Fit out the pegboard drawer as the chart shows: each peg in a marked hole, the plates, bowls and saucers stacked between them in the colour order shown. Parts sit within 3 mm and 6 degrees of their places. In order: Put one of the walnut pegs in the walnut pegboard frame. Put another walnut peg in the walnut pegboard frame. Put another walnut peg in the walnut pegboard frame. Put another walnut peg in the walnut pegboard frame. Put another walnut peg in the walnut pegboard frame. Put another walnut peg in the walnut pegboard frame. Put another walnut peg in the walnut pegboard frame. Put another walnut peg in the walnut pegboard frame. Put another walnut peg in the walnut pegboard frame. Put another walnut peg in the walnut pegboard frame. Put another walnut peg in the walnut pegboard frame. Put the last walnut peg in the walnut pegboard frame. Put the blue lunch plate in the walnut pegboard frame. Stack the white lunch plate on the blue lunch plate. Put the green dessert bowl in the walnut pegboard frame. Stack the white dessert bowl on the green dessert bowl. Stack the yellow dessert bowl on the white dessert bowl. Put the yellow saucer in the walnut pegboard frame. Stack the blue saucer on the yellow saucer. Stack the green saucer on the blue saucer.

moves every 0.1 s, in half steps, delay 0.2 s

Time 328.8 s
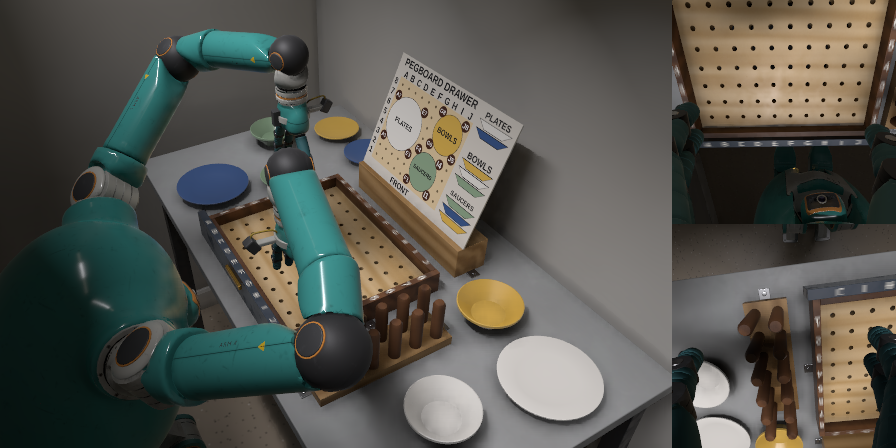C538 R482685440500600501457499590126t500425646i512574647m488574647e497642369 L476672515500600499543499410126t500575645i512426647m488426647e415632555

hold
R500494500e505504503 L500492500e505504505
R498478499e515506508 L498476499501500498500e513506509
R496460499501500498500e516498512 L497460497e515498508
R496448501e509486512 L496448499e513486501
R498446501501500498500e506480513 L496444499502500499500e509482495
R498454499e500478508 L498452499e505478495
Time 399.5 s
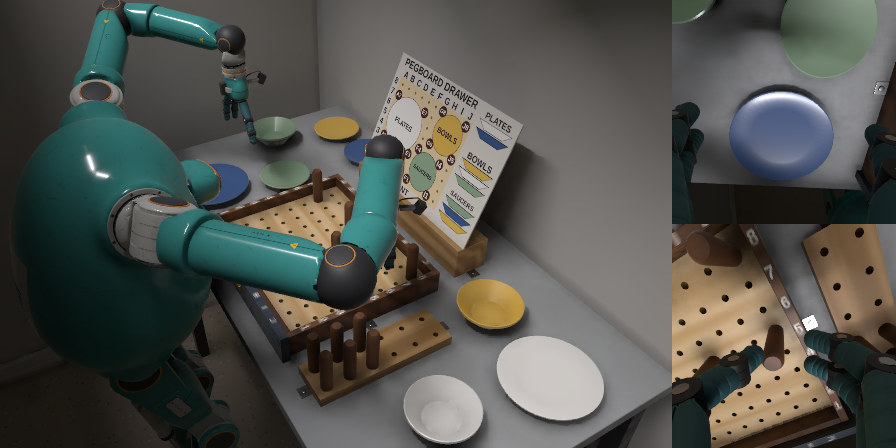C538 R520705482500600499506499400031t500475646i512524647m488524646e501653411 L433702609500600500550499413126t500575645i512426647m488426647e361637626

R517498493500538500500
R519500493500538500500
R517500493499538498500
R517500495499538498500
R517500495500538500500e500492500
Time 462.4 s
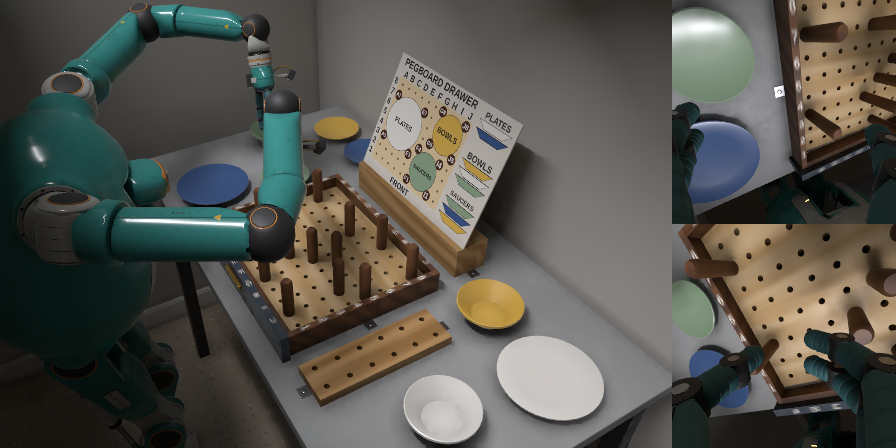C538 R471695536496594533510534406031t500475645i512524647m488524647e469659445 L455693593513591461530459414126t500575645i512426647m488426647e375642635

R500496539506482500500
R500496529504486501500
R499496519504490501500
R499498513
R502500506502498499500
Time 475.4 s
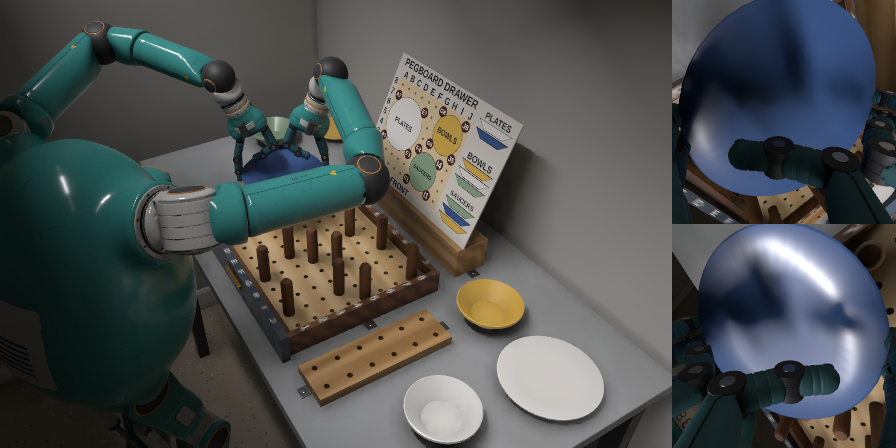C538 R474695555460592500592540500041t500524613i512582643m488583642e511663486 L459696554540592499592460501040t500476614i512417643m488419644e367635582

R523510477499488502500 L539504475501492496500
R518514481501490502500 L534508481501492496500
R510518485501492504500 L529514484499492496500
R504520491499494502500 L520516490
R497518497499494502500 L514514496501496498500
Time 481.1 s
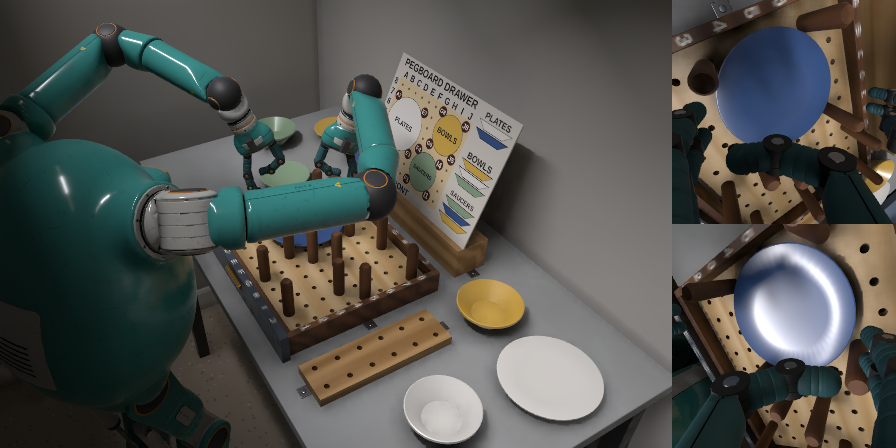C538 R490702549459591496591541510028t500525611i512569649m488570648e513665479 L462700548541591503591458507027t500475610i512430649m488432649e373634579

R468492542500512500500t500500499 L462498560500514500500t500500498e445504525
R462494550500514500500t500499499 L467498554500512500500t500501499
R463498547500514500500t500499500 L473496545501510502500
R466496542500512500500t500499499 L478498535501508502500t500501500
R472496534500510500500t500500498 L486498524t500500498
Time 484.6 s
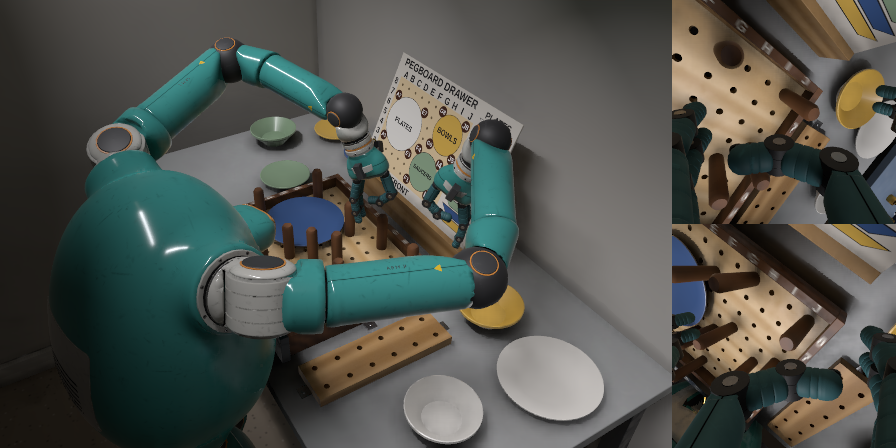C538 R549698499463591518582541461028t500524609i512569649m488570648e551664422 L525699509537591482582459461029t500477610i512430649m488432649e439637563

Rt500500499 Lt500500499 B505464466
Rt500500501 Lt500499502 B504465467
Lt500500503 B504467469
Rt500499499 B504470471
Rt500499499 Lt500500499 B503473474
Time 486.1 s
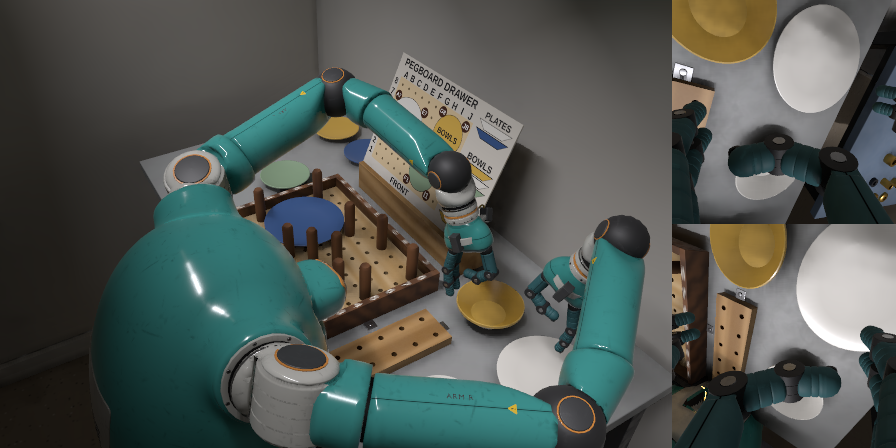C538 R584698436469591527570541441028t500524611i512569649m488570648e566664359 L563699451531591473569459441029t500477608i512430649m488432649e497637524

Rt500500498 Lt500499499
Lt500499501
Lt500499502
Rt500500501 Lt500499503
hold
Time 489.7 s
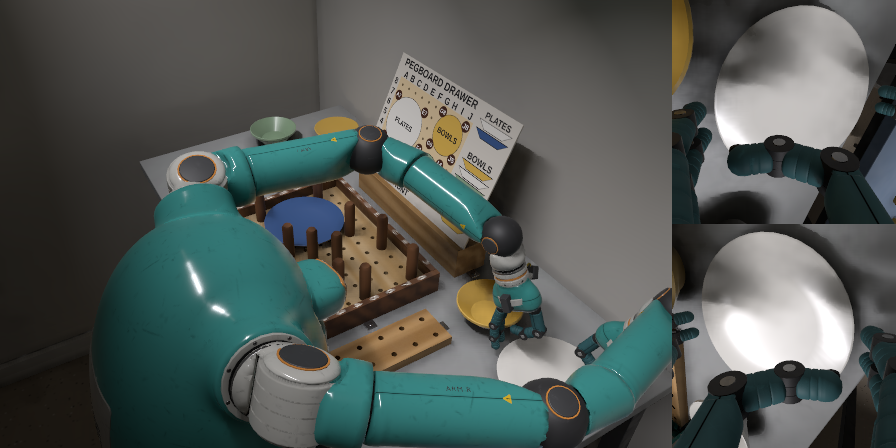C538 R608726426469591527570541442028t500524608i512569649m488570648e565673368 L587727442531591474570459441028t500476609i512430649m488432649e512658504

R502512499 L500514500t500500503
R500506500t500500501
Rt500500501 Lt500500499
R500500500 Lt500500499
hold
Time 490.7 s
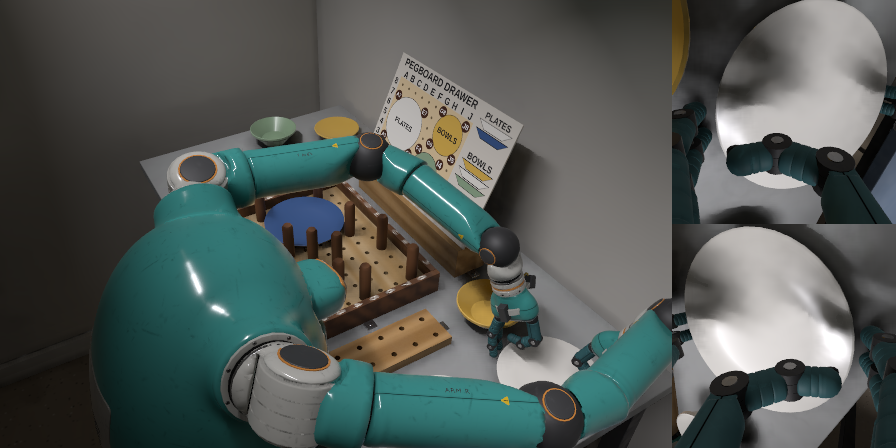C538 R608731426469591526570541441028t500525610i512569649m488570648e565675368 L587732442531591474570459441028t500476609i512430649m488432649e512661503

R488500509 L511500489t500500498
R488500509t500500499 L512500491t500499498
R486500510 L511500489
R487500512t500500499 L511498489t500499501
Rt500500501i501492503m499494502 Lt500499503m499508503
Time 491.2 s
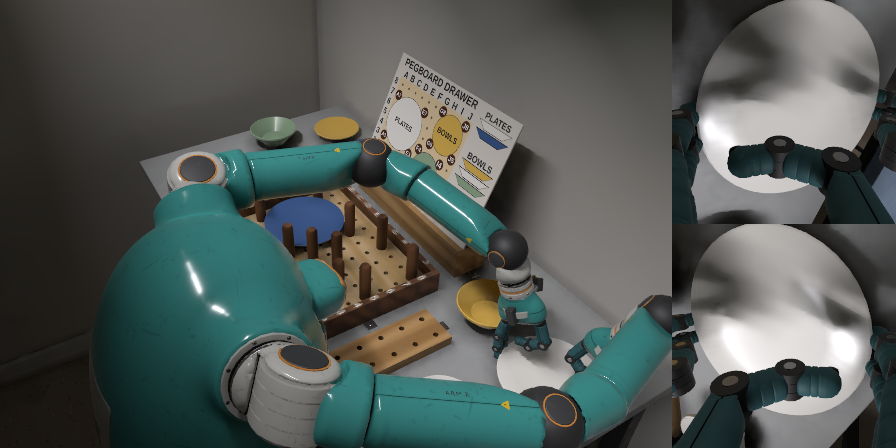C538 R605731428469592526570540441032t500525610i512573647m488573647e565676367 L590732440531592474570460441033t500477608i512428648m488427647e514661499

Rt500500502i501491503m499492503 L506498492i501507502m499509503
Rt500500502i502490503m499492503 Lt500499503i501508503m498510504
Li502508503m498511504
hold
R494496508 L505496495
R494494508 L505492495
R494488508 L505486495
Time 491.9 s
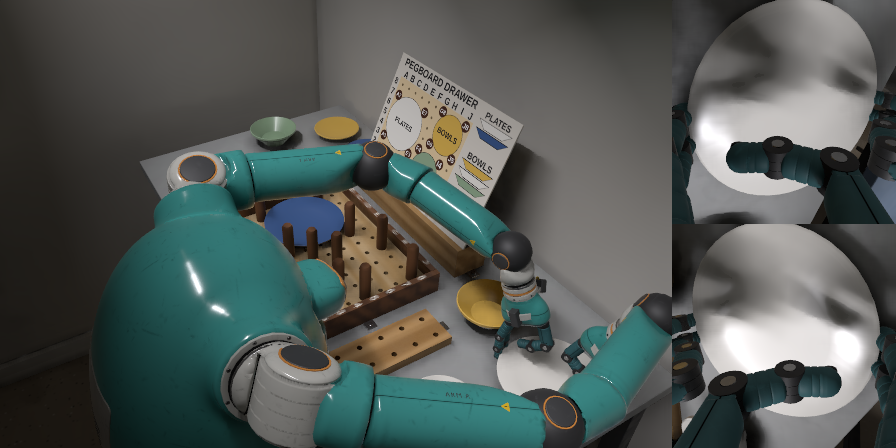C538 R604732428470592526570540441035t500525611i512576645m488577645e565676366 L591732439530592475570461441035t500475611i512424646m488423645e514662497

R492482508 L504482493
R492476508 L502476493
R492472508 L501470496
R489470511502496501500 L499466498
R484468517 L494466502499498498500
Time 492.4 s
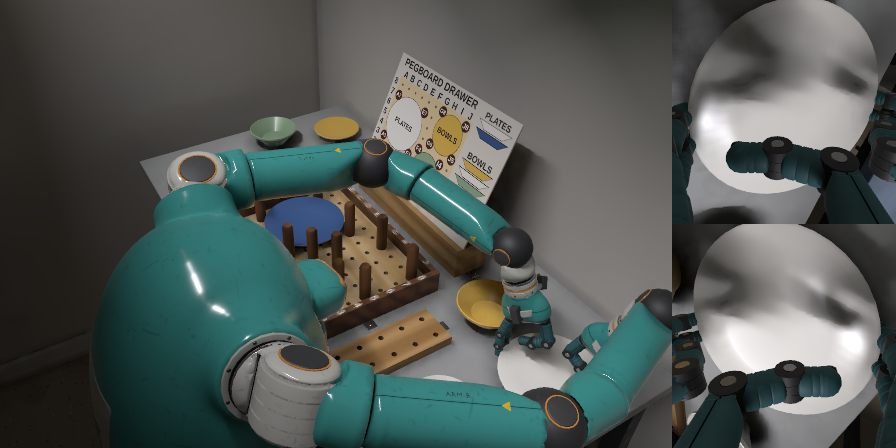C538 R604729428470592526570540441035t500525611i512577645m488577645e565675366 L591729439531592475570460441035t500475612i512424646m488423645e514660498

R477468521501496502500 L487468506498496499500
R471468524501496502500 L482468511498496499500
R467470530502494501500 L477466514498496499500
R463468533502494501500 L472466518499496498500
R458468536502494501500 L466468521499496498500
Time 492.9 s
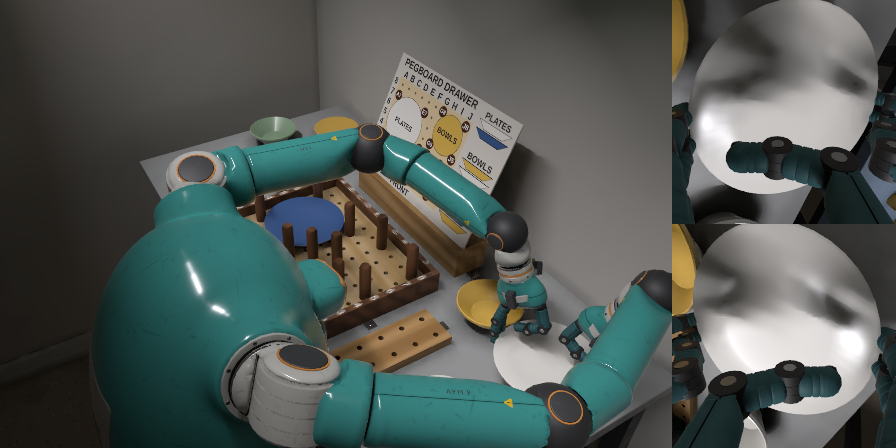C538 R601721431469592525571539442035t500525611i512577645m488577645e566671365 L587722442531592475572460443035t500475612i512424646m488423645e512654503

R453468540502494501500 L462468527498496499500
R445468544501492502500 L456466530498494499500e470464550
R440468547501492502500 L451466534498494499500e463462549
R435470553503492503500 L446468537498494499500
R434468555503490503500 L442466540499494498500
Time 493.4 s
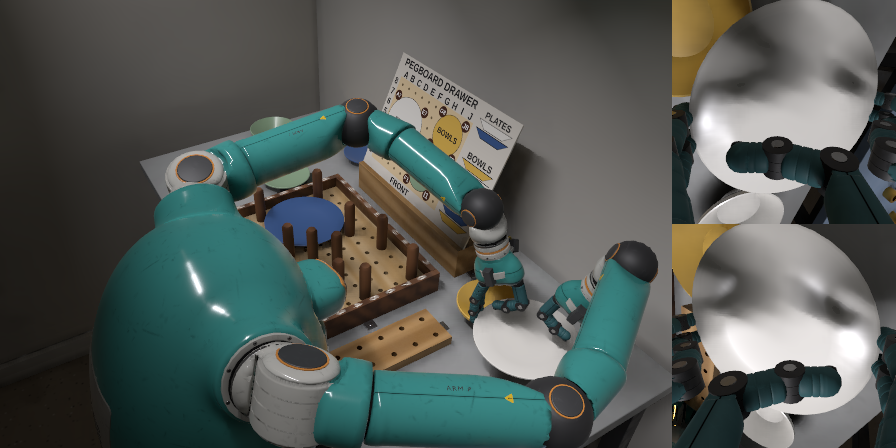C538 R591713439469592523574539445035t500525611i512577645m488577645e566669367 L577714449533592477574460446034t500475612i512424646m488423645e506646515

R430472556502490501500 L441470543499492498500
R428470557502492501500 L439470543498492499500
R432472554501492502500 L442470540498494499500
R437474550501492502500 L448472539499494498500
R442476545502492501500 L454474535499494498500
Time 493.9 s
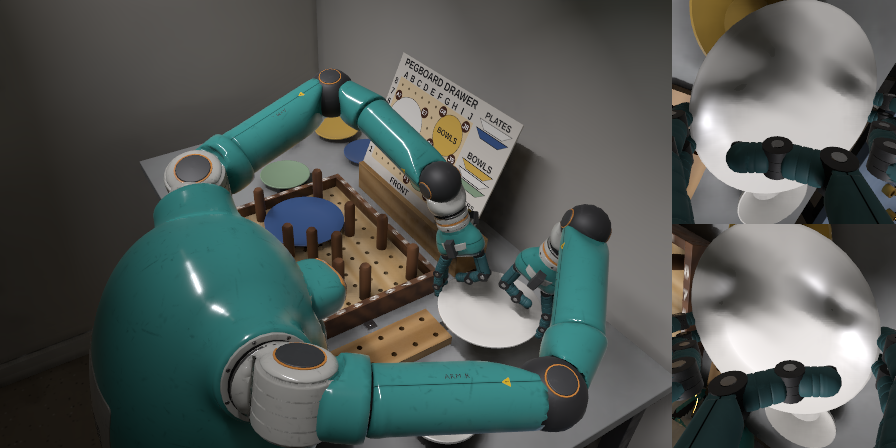C538 R576706452467592522577540451035t500525611i512577645m488577645e566667373 L561706461534592479578460451034t500475612i512424646m488423646e493638529

R447478541502492501500 L458478530
R450480538 L462480527498496501500e457480524
R455482535501494504500 L467482523498496499500
R460484529 L472482520499496498500
R466488526502496501500 L477484516
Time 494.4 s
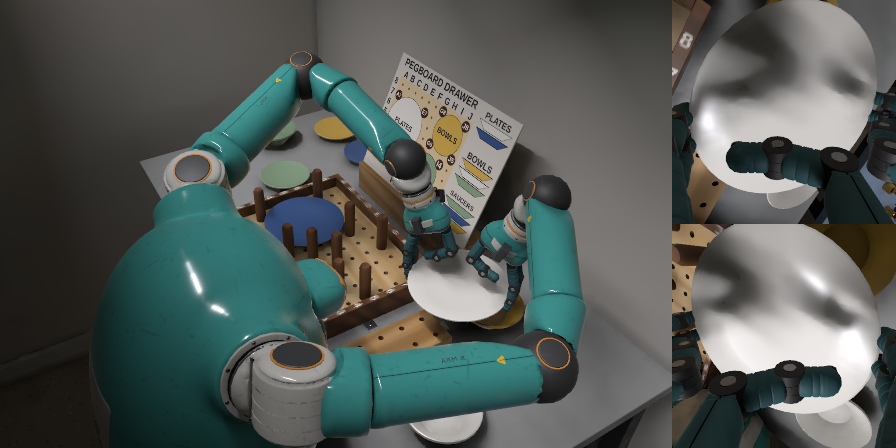C538 R563701462466592519580539455035t500525611i512577645m488577645e565665382 L547701471535592481580460455034t500475612i512424646m488423646e480634538

R471488522502496501500 L485488512499498498500
R476490517 L488490509499498498500
R481492513 L493492506
R484494510 L498494501
L502494499
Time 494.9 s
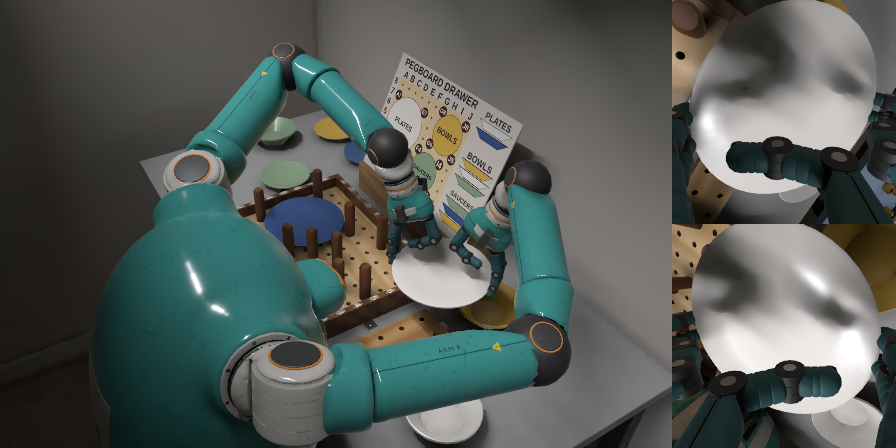C538 R556698468465592518581540457035t500525611i512577645m488577645e564663387 L541698476536592482581460457034t500475612i512424646m488423646e472632542

hold
hold
hold
B500502504
B498507515
B495513532
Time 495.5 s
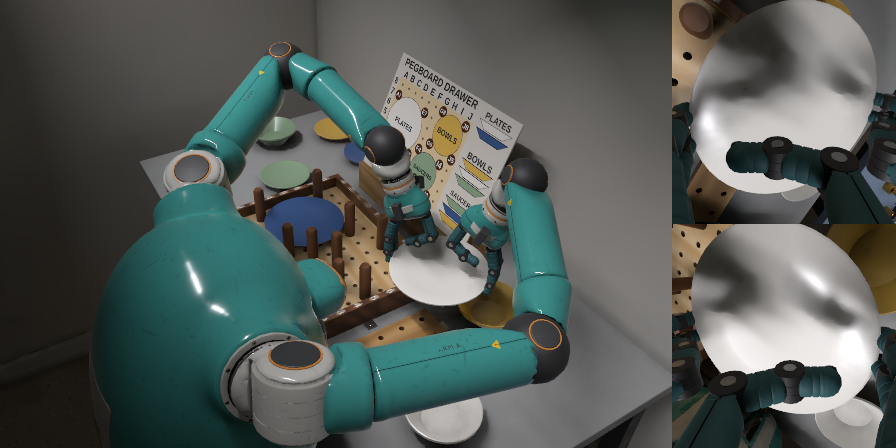C538 R555698468465592519581540457035t500525611i512577645m488577645e564663387 L540698476535592482581460457034t500475612i512424646m488423646e471631543

B492520549
B490525560
B490527564
B490526563
B492523555
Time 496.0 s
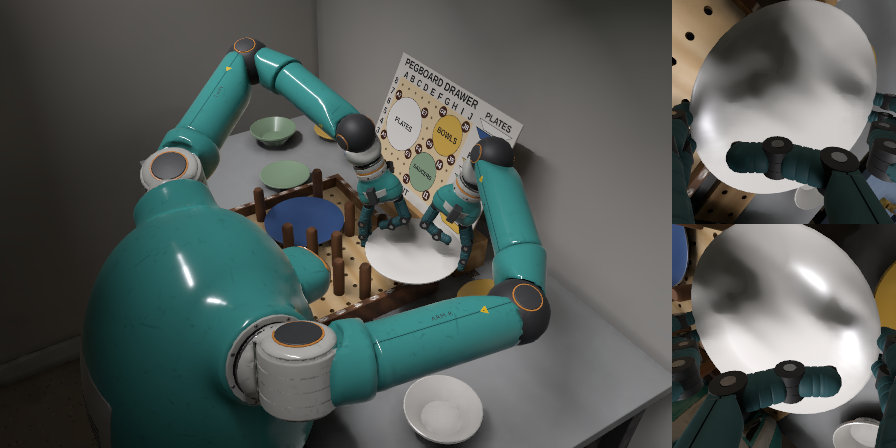C538 R542698487462592514586540468035t500525611i512577645m488577645e561663408 L525698493537592487586460468034t500475612i512424646m488423646e448631550

B494518542
B496510525
B499504512
B503505514
B507511529
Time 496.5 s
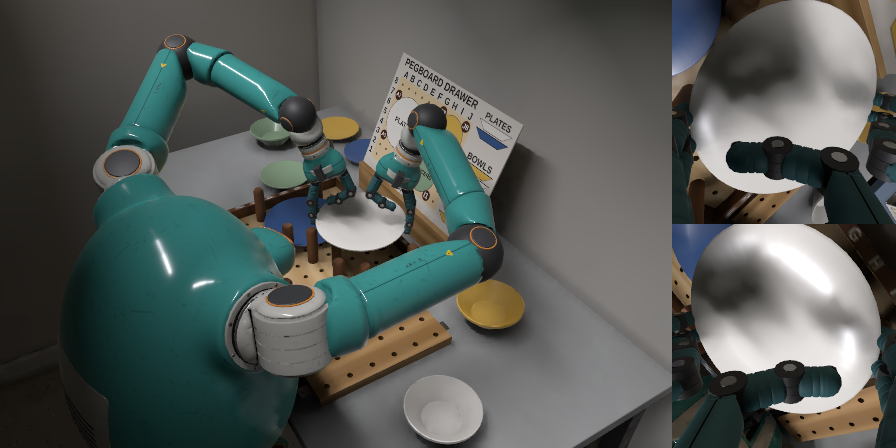C538 R518697510461592506591540484035t500525611i512577645m488577645e552663436 L501698513540592494590460484034t500475612i512424646m488423646e415631554

R489498507501498502500 B510517547
R484498510 B512522560
B513525565
B512524562
B510520554
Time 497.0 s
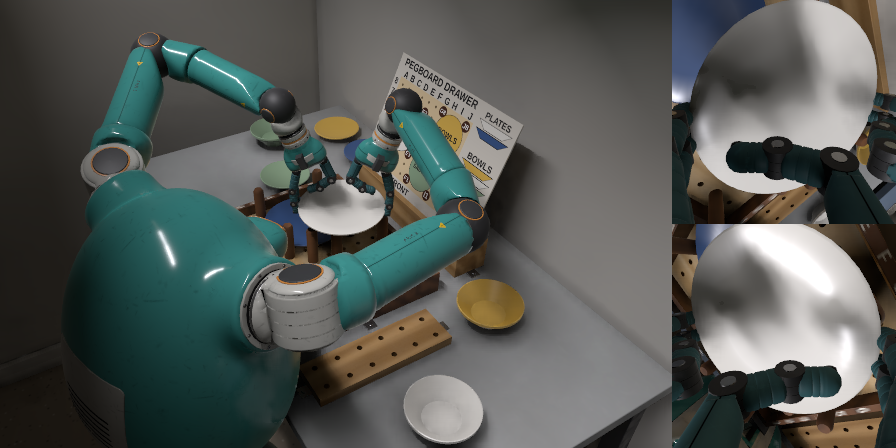C538 R506698527460592501592540496035t500525611i512577645m488577645e548663458 L489698528540592499592460496034t500475612i512424646m488423646e398631558

B507514540
B504508522
hold
hold
hold
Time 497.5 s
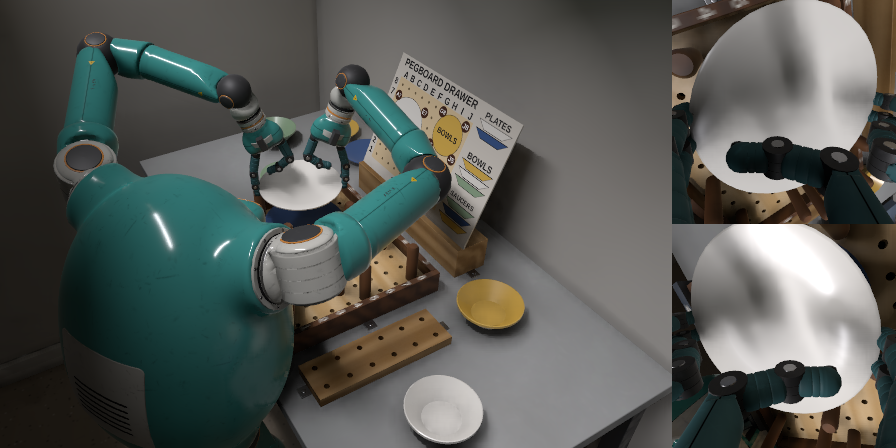C538 R484698548461592494591540513035t500525611i512577645m488577645e538663486 L467698545539592506591460512034t500475612i512424646m488423646e373631559

hold
hold
R490500501497500503500 L505500503497500497500
R492504500494500502500 L507502504495500497500
R492510502 L507508504495500497500
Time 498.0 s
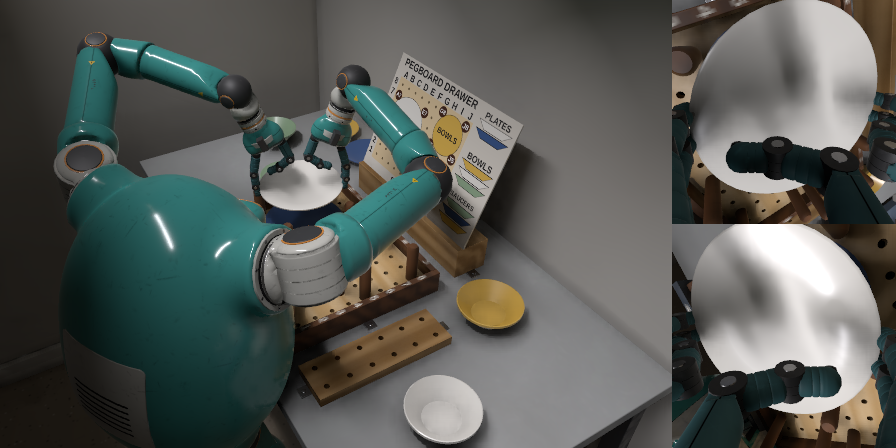C538 R485698547461592495591540512035t500525611i512577645m488577645e539663486 L468698544539592506591460512034t500475612i512424646m488423646e373631559

R493516504 L507514504
R493524504 L507522504
R492530502 L508528506
R492536502 L507536504
R490540501 L506540500
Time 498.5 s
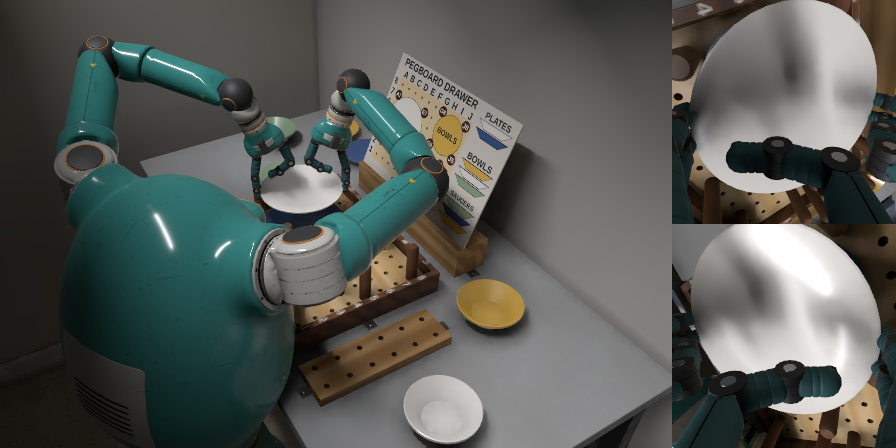C538 R485701548461592492591540511035t500525611i512577645m488577645e538665487 L468702545539592503591461513034t500475612i512424646m488423646e373634560

R489542499 L506542500
R491540498 L506540500
R491536498 L506536500
R490534501 L506530500
R490528501 L506526500e507510502
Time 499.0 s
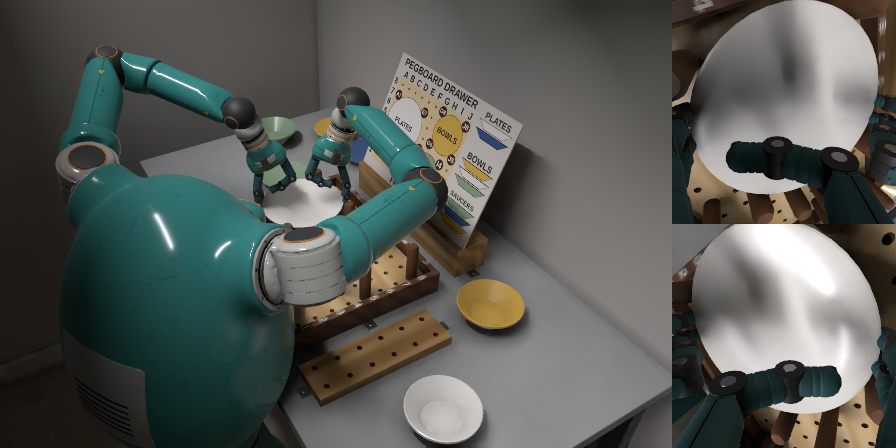C538 R485712548461592492591540511035t500525611i512577645m488577645e537670486 L468713546539592503591461514034t500475612i512424646m488423646e375640561

R491524498 L506522500
R491518498 L508516500
R489514499 L506514498
R490508501 L506508500
R489504499
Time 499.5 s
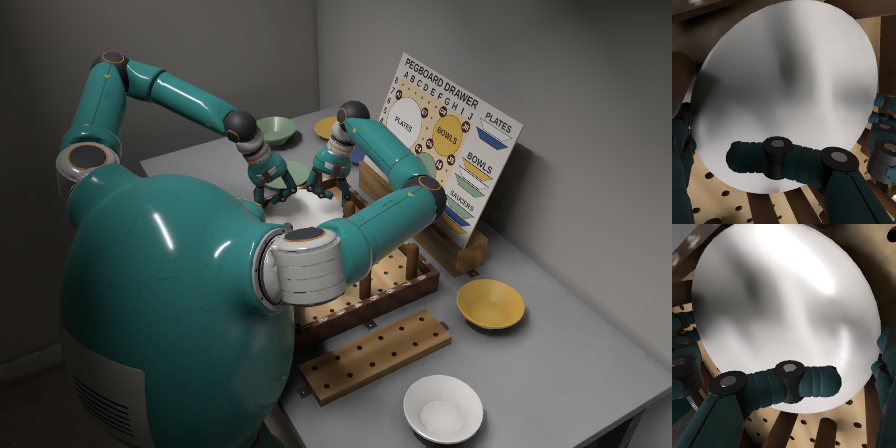C538 R485720548461592492591540511035t500525611i512577645m488577645e537674485 L468720546539592503591461514034t500475612i512424646m488423646e376644562

R491502498
L506498500
hold
hold
R491496498 L506494500
R491494498 L508492500
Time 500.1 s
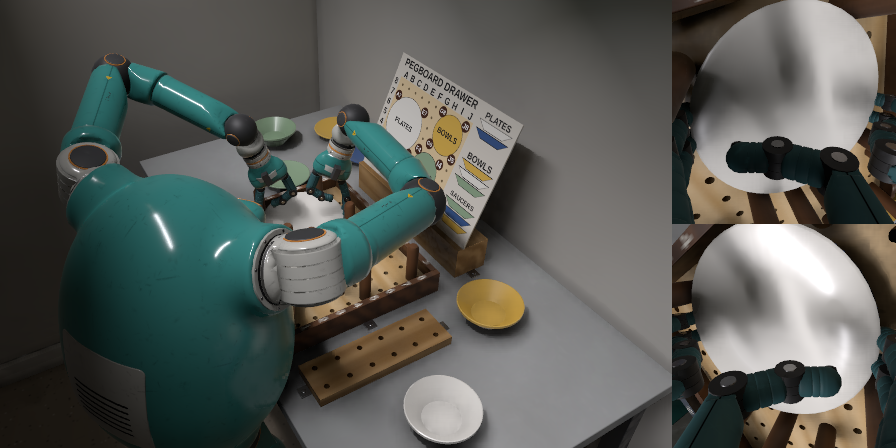C538 R485722548461592492591539511035t500525611i512577645m488577645e537675485 L468722546539592503591461514034t500475612i512424646m488423646e376645562

R493494498
R493496498 L510494499
R493500498 L510498499
R493502498 L508500500
R491502498 L508500500
